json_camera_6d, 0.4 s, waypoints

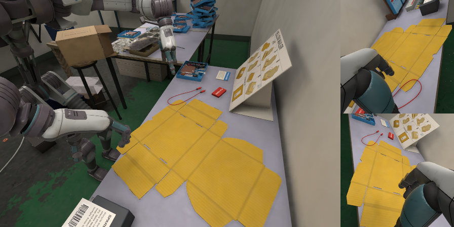R -191 95 442, 4 73 69, 87 -36 33, 110, tips 21 -14 152, 27 129 153, 6 105 151. L -9 -245 773, 5 71 70, -33 -65 68, 85, tips 21 14 152, 22 -129 153, 9 -54 94. Base. Camera 533, -5 -72 -70
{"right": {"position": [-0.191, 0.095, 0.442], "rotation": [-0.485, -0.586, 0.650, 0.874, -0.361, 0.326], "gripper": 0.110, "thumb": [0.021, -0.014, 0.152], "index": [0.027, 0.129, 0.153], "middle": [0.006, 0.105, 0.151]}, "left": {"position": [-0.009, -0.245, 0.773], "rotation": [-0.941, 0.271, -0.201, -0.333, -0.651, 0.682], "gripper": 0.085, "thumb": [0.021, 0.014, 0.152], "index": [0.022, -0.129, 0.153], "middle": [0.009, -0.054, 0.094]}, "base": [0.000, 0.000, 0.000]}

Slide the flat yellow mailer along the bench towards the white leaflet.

{"right": {"position": [-0.191, 0.095, 0.442], "rotation": [-0.485, -0.585, 0.650, 0.874, -0.361, 0.326], "gripper": 0.085, "thumb": [0.021, -0.014, 0.152], "index": [0.022, 0.130, 0.153], "middle": [0.008, 0.054, 0.097]}, "left": {"position": [-0.009, -0.245, 0.773], "rotation": [-0.941, 0.271, -0.201, -0.333, -0.651, 0.682], "gripper": 0.085, "thumb": [0.021, 0.013, 0.152], "index": [0.022, -0.130, 0.153], "middle": [0.009, -0.054, 0.093]}, "base": [0.000, 0.000, 0.000]}
